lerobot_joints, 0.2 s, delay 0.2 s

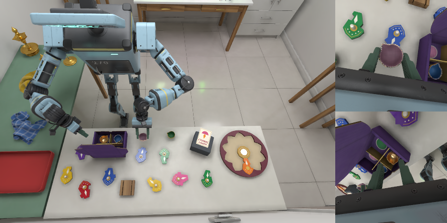R joints 78 31 -50 100 68 -92 -87, 531 -118 157, 14 34 -93, -60 -72 -35, 34. L joints 70 46 -60 118 32 -82 -120, 537 213 107, 59 -1 -81, -2 -100 0, 49. Torso joints 440. Base. Camera 907 320 1096, -48 4 -88, 3 100 3
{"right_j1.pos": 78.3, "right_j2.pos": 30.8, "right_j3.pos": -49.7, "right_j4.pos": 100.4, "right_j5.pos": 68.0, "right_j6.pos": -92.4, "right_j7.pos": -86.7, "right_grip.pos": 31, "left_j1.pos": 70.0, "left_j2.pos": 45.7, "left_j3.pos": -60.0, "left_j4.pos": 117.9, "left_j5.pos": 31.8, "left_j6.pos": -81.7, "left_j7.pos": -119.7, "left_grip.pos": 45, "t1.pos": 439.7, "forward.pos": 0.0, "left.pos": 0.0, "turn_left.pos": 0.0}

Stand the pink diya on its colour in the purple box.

{"right_j1.pos": 75.9, "right_j2.pos": 29.6, "right_j3.pos": -45.0, "right_j4.pos": 97.0, "right_j5.pos": 72.4, "right_j6.pos": -93.2, "right_j7.pos": -71.0, "right_grip.pos": 31, "left_j1.pos": 75.4, "left_j2.pos": 29.7, "left_j3.pos": -63.7, "left_j4.pos": 111.2, "left_j5.pos": 27.9, "left_j6.pos": -90.8, "left_j7.pos": -115.6, "left_grip.pos": 37, "t1.pos": 439.7, "forward.pos": -0.1, "left.pos": 0.1, "turn_left.pos": 0.0}
